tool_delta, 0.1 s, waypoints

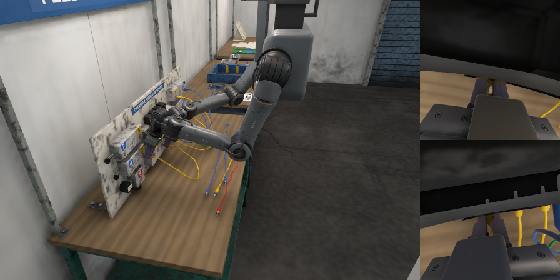R -245 763 1306, -33 91 25, 22 -18 96, 14. L -294 693 1090, -36 93 8, 22 0 98, 14. Base. Camera 871, -1 49 87, 100 2 0

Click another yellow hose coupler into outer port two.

R521504503501503501487 L520502501499504500486
